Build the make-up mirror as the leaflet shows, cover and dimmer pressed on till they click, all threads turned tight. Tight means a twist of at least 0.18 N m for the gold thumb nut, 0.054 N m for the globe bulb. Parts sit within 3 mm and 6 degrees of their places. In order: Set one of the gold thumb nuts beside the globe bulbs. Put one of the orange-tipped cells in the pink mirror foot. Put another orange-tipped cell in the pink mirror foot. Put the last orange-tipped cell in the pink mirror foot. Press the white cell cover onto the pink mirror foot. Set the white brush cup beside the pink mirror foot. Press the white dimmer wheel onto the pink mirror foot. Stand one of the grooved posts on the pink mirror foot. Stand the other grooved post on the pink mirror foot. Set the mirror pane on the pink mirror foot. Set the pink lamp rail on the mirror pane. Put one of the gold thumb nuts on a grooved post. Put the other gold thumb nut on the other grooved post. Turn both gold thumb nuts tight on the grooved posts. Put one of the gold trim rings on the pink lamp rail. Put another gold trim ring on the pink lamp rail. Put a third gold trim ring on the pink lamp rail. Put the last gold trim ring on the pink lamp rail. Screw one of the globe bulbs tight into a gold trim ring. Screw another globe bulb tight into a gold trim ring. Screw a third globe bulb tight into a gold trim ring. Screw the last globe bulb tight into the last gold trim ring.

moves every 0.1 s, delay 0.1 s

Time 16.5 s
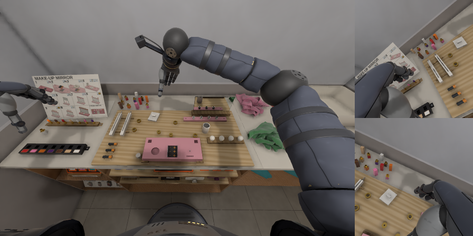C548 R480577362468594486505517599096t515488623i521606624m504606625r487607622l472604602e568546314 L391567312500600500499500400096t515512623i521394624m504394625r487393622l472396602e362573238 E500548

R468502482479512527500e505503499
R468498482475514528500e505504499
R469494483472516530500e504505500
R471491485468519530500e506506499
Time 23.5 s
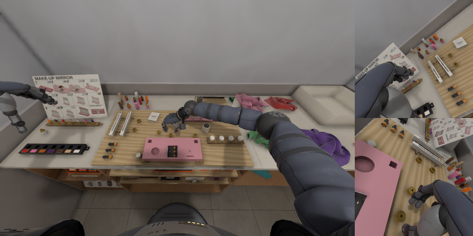C548 R490646355501600501403500526039t515520625i524574626m506574625r490540566l479539560e578578309 L391566312500600500500500400096t515512623i521394624m504394625r487393622l472396602e362573238 E500548

R497515498
R497521497499500501500e494509498
R498522499
R499519500
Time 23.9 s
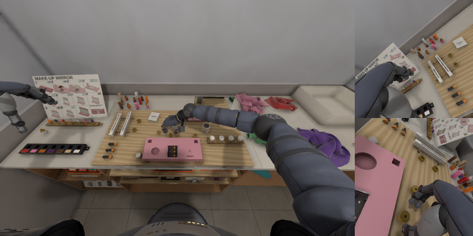C548 R489651354500600500403500526040t515520625i524574626m506575625r490540566l479539560e576581308 L391567312500600500500500400096t515512623i521394624m504394625r487393622l472396602e362573238 E500548

R500513500
R501506500
hold
hold
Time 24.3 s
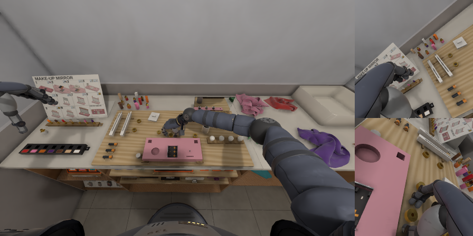C548 R488657354500600500403500526039t515520625i524574626m506575625r490540566l479539560e574584307 L391567312500600500500500400096t515512623i521394624m504394625r487393622l472396602e362573238 E500548

R500501500
Rt500506500i500495500m500496500
Rt500507500i500488500m500488500
Ri500491500
Rt500506500i500493500m500495500
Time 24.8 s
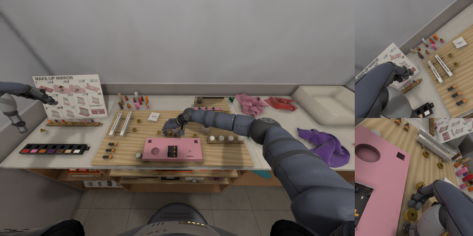C548 R488657354500600500403500526026t515524625i524565626m506565625r490540566l479539560e574584308 L391567312500600500500500400096t515512623i521394624m504394625r487393622l472396602e362573238 E500548

Rt500506500m500497500
Rt500506500
Rt500507498i500497499m500497499
Rt501514496i499492498m500494498r500500497l500500498
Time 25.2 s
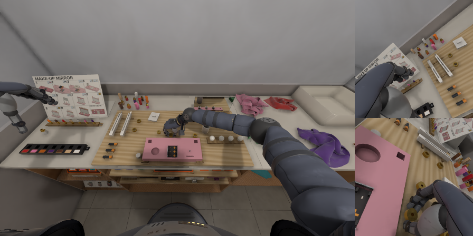C548 R488657354500600500403500526021t515527625i524562626m506562626r490540566l479539560e574584308 L391567312500600500500500400096t515512623i521394624m504394625r487393622l472396602e362573238 E500548

R500500500t501516495i499490497m500492497
R502493500500501500500t501514496i499492497m500493497r500500497l501500497
R507484500500503500500t501513497r500500497
R525478501501508500500t501508498i499495498m500496498r500500497l501501498
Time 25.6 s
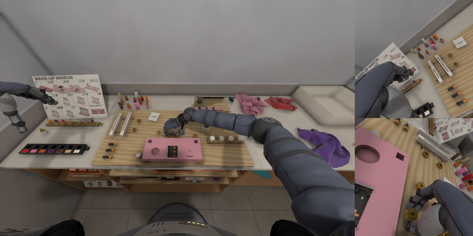C548 R489655354500600500404500527018t515529624i524561625m506561625r490540563l479539557e575584307 L391567312500600500499500400096t515512623i521394624m504394625r487393622l472396602e362573238 E500548

R543477500500514500500t501510498i498494499r500500497l500500498
R555477497500518500500r500500497l500500498e552478485
R557480490500520500500t501512497m499495498l500500498e553479479
R556486481500520500500t501510497i499494498m499496499r500501497l500501498
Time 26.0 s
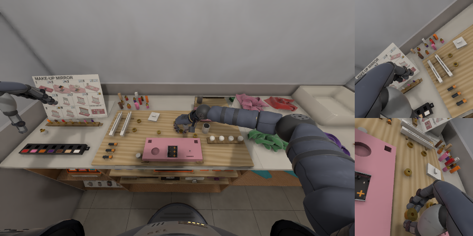C548 R511645352500600501414500550018t515528625i524561626m506561625r490540559l479540554e597573301 L391566312500600500499500400096t515512623i521394624m504394625r487393622l472396602e362573238 E500548

R554491473499520500500t501508498i499495498m500497499l500501498
R551496467499519500500t501506499i500496499m500498500r499501499
R548498465499518500500m500498499r499501500
R544501466499517500500t501508499i499495499m500497499l500500501
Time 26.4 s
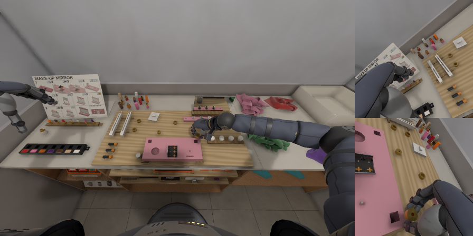C548 R530642341500600500429500570019t515528625i524561626m506562625r490541557l479541552e613572289 L391566312500600500499500400096t515512623i521394624m504394625r487393622l472396602e362573238 E500548

R540503469500516500500t501507499r500501501
R534507473500513500500t501505498i499496498m500498499
R528510477499511500500t501505499i500497499r500500502l501500501
R518513485499507500500t501504499m500499500r500499502l501499502
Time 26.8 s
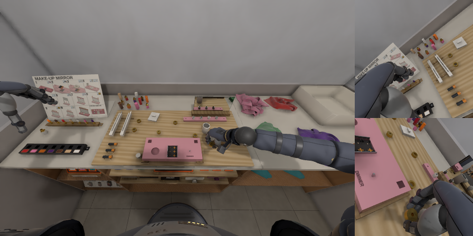C548 R547644328499600501446499584019t515527625i524561626m506561625r490542558l478541553e626572271 L391566312500600500499500400096t515512623i521394624m504394625r487393622l472396602e362573238 E500548

R510513493500504499500t501506499m500498500r500499503
R504509497t501509498i499495499m500497499r500500501
Rt501508498r500501499l500501499
Rt500506499i499496499m500498499
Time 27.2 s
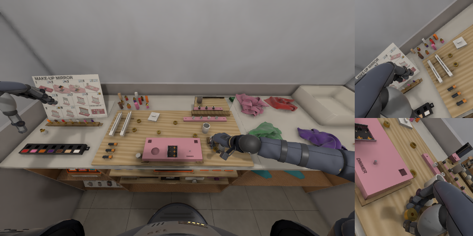C548 R551649325500600500451500587019t516528625i524561626m506561625r490541560l479540555e628573265 L391566312500600500500500400096t515512623i521394624m504394625r487393622l472396602e362573238 E500548

Rt500505499
R499501500t500504499m500499499r500499501l500499501
R499511500t501504499i499497499r500499502l501499502
R499520500r500499502e496506505
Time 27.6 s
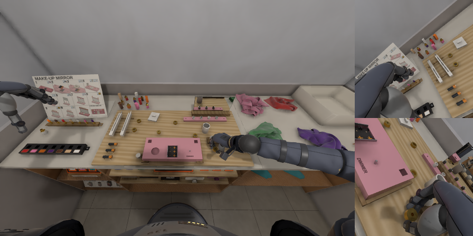C548 R550649325500600500450500587019t515527625i524561626m506562625r490541560l478540555e628573266 L391566312500600500500500400096t515512623i521394624m504394625r487393622l472396602e362573238 E500548

R500518500r500500502l501500502
R500511500t501507499i499496499m500498500r500500501l500500501
R500507500t501509498i499495498m500497499r500501498l500500499
R500505500l500500498
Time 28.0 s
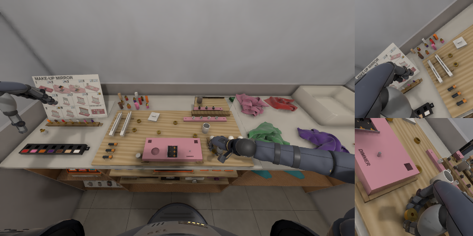C548 R550656325500600500450500587019t515527625i524561626m506562625r490541562l479540557e627576267 L391567312500600500500500400096t515512623i521394624m504394625r487393622l472396602e362573238 E500548

R500503500t501507499r500500497l500501498
Rr500500498l500501498
Rt501508498
hold
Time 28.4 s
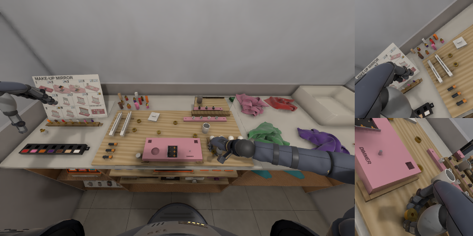C548 R550657325500600500450500587019t515527625i524561625m506561625r490541559l478541554e626576267 L391567312500600500500500400096t515512623i521394624m504394625r487393622l472396602e362573238 E500548

Rt501507498i500496499
Lr500502500
Li501500500m501500500r500520501l501508504
Ri499496499 Li502500500r501551487l503537506
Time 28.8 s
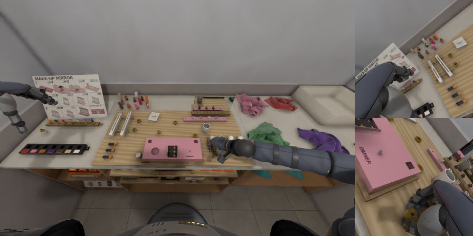C548 R550657325500600500450500587019t516527624i524561626m506561625r490541559l478541553e626576267 L391567312500600500500500400096t515512623i521394624m504394625r487395622l472396602e362573238 E500548

Li502500500m502500500r502561457l507561486
Lr502540448l506552460
Lr502513464l504525456
Lr501501488l501504475
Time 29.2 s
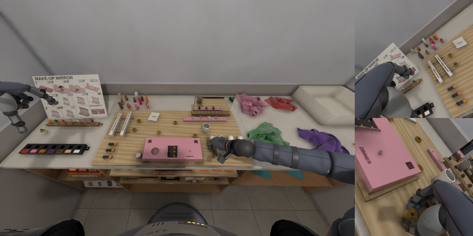C548 R550657325500600500450500587019t516527624i524561626m506561625r490541559l478541553e626576267 L391567312500600500500500400096t515512623i523394624m506394625r490460575l479462578e362573238 E500548

Lr500500498
Rt501505499i499497499m500498499 L500501500t500496501i500507501m500504500r500500496l500499495
Rt500502500i500499500m500499500 L501508503t500488501i500515501m500512500
Rt500499500i500501500m500501500 L503518506i501514500m500512500
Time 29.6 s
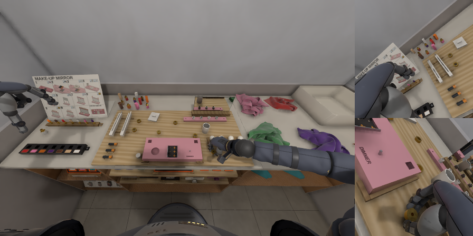C548 R550657325500600500450500587019t516527625i524561626m506561625r490541559l478541553e626576267 L391567312500600500500500400096t515510624i523400625m506397625r490460567l479462561e362573238 E500548

Rt500498500i500502500m500502500 L505533511t500487500i501511500m500512500
R500498500t500497500i500504500m500504500 L507545516t500488500i500512500m500512500
R501490501t500496500i500505500m500505500 L508553519t500487500i500513500m500512500
R503479504500499500500t500497500i500507500m500506500r500500502l500500502 L508556519t500487500i500512500m500512500e507519491
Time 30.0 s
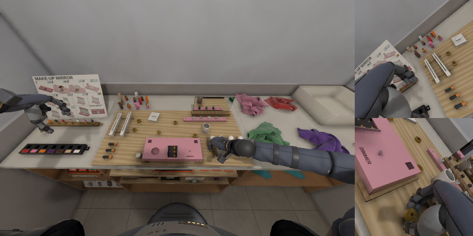C548 R550656325500600500450500587025t516524625i524564626m506565625r490541559l478541553e627576267 L394583318500600500500500400062t515493624i524418625m506414625r490460566l479461560e364580236 E500548

R511467514499495500500t500499500l500500503 L509556519t500489500i500512500m500512500
R520457524499492500500t500501500 L509556519501501500500t500490500i500505500m500512500
R526451531500490501500r500500502 L509556520t500491500i500505500m500505500
R528450533500489501500l500500502 L509558521t500498500m500505500
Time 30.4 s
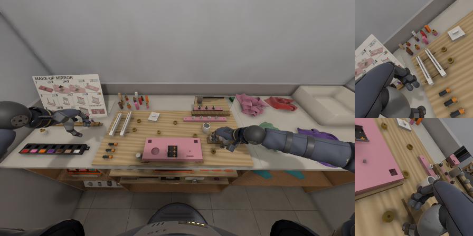C548 R556641332500600500444500583032t516523625i524570626m506569625r490541561l478541556e629568266 L398607326500600500498500400035t515479624i524430625m506429625r490460566l479461560e367587234 E500548

R528450534500489500500r500500502 L509557521t500497500
R527450533500489500500i500499500r500500502 L508556520t500496499i500503499m500503499
R526452532500489500500 L508554519t501485496i499508498m500507497r500499498l500499498
R524455530500489500500r500500502l500499501 L507550517t500497500i500502500m500502500r500499500l500499500
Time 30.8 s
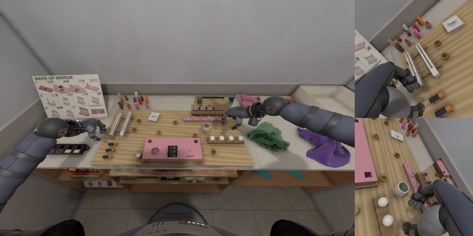C548 R568620347500600500431500573031t516523625i524570626m506570625r490541563l478541558e631559266 L401631335500600500498500400025t515473624i524434625m506433625r490460566l479461560e371596236 E500548

R519465522500491500500 L504538511t501492498i499503499m500504499r500499499l500500499
R512477514500494500500r500499501l501499501 L502525505t499507502i500495501m500496502r500500501l500500501
R506489507r500499501l501499501 L500512501
hold
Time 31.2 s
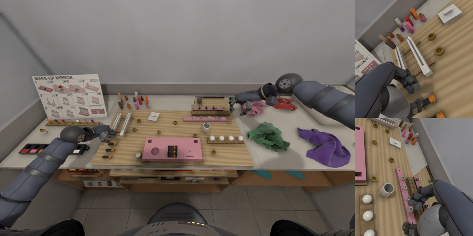C548 R576606356500600500424500565031t516523625i524569626m506570625r490541565l479539559e629556270 L403646339500600500498500400023t515471624i523433625m506433625r490460565l478461559e377604238 E500548

Lm500499500
hold
hold
hold
L500507500
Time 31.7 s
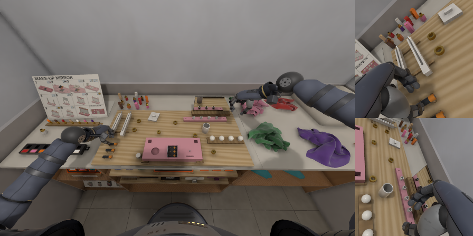C548 R576606356500600500424500565031t516523625i524569626m506570625r490540566l479539560e629556270 L403646339500600500499500400027t515474624i523432625m506432625r490460566l478460559e377604238 E500548

L499515500
L499522500499499501500
L499524500
L500520500
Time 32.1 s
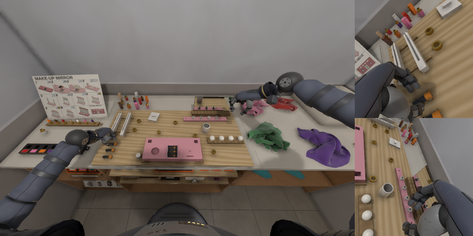C548 R576606356500600500424500565031t516523625i524569626m506570625r490540566l479539560e629556270 L403653339499600499499499400027t515474624i523432625m506432625r490460566l478460559e379606238 E500548

L500513500
L500507500
hold
hold
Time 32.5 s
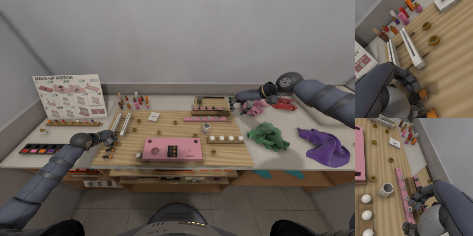C548 R576606356500600500424500565031t516523625i524569626m506570625r490540566l479539560e629556270 L402657339499600500499500400027t515474624i523432625m506432625r490460566l478460559e381608238 E500548

hold
L500501499t501495500i500504500m500505500
L500500499
Lt500495500i500505500m500505500
Lt500495500i500504500m500505500
Lt500495500i500504500m500505500
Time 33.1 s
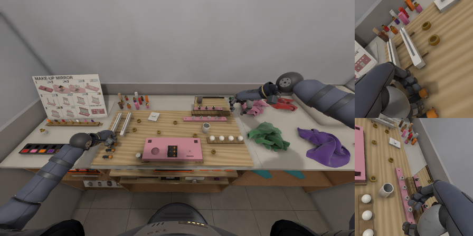C548 R576606356500600500424500565031t516523625i524569626m506570625r490540566l479539560e629556270 L402657339499600499499499400019t515471625i523436625m506437625r490460566l478460559e381608237 E500548

Lt500495500i500505500m500505500
Lt500494500i500505500m500503500
L500499501t500499499i500505500m500500499
L501492500t501493498i500502499m500503498
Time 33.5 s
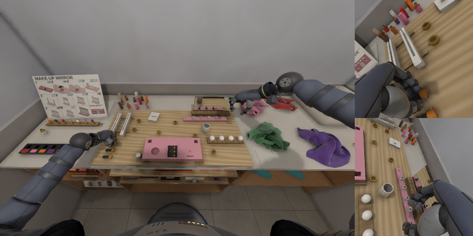C548 R576606356500600500424500565031t516523625i524569626m506570625r490540566l479539560e629556270 L402657339499600500499500400012t515468625i524441626m506441626r490460566l478460559e381608237 E500548

L506484499t501488496i499504498m500506497r500500498l501500498
L525480497t502484495i499506497m500508497r500500497
L544480496t501489496l501500497
L556481495t499505502i501500501m500499502r500500502l500501502
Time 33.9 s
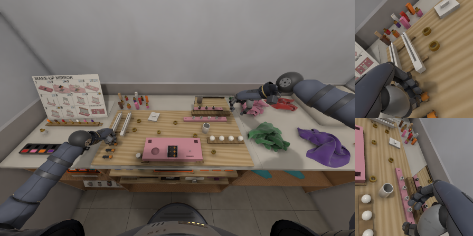C548 R576606356500600500424500565031t516523625i524569626m506570625r490540566l479539560e629556270 L410650338499600500499500400000t516456621i523446624m506447623r490460563l479460558e383610239 E500548

L559482494t499504503i501501501m500501502
L560486494i500502501l500500502
L561489494t500498501i500504500m500503500
L561492494t500499500i499500500m500501500
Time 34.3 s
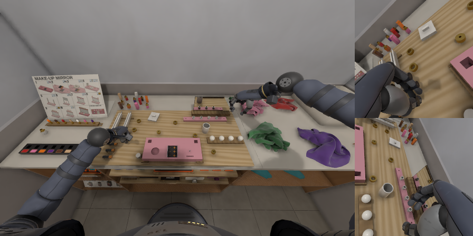C548 R576606356500600500424500565031t516523625i524569626m506570625r490540566l479539560e629556270 L431644335499600500500500400000t515460624i524446625m506448625r490460566l479461560e390616245 E500548

L541495496t501493498i499503499m500504499r500500499l500500499
L516498498t501487495i498505498m499506497r500500497l500500497
Lt501486495i499507498m499507497l501500497
L498501500500501499500t500496498i500502499m500502499r500500497l501499497
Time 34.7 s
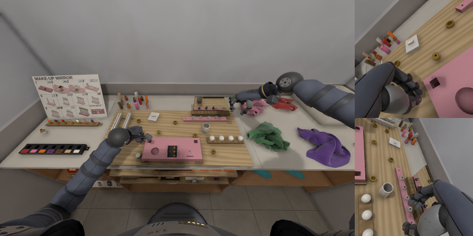C548 R575606356500600500424500565031t516523625i524569626m506570625r490540566l479539560e628556270 L449642334499600500500500400000t515457624i523448625m506450625r490460564l479461558e400622251 E500548

Lt500498500i500501500m500501500r500500497l501499498
Lt500498499l500500498
Lt500497499l500500499
L494500500t500499499i500499499m500499499r499499500
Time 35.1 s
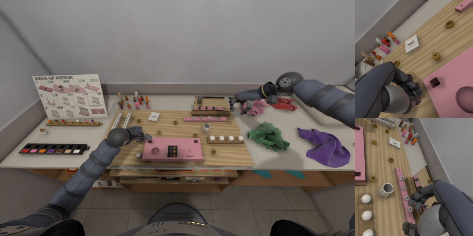C548 R576606356500600500424500565031t516523625i524569626m506570625r490540566l479539560e629556270 L449642334500600500499500400000t515458624i524448625m506450625r491460561l479460555e400622251 E500548

L485500501t500507500i500493500m501492500r500500502l500500502
L470500503t500514500i502486500m501485500r500500504l500501504
L454500505t500515501i500486501m500485501r500500505l500501504
L443500506500501500500r500500502
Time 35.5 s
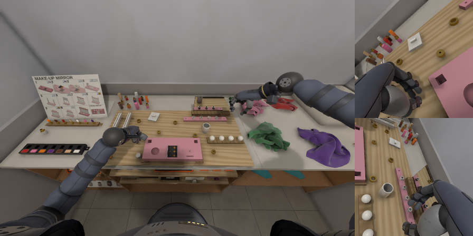C548 R576606356500600500424500565031t516523625i524569626m506570625r490540566l479539560e629556270 L442642334500600500499500400008t515464624i524441625m507442625r490460563l479461557e396620249 E500548

L438500506r500500502
L438500506l500500501
L440501505
L454505504
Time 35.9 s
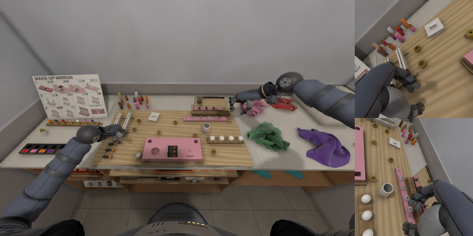C548 R576606356500600500424500565031t516523625i524569626m506570625r490540566l479539560e629556270 L417642337500600499498499400027t515474625i524432626m506432626r490460566l479461559e383610242 E500548

L472511503
L488511501
L496505500
hold
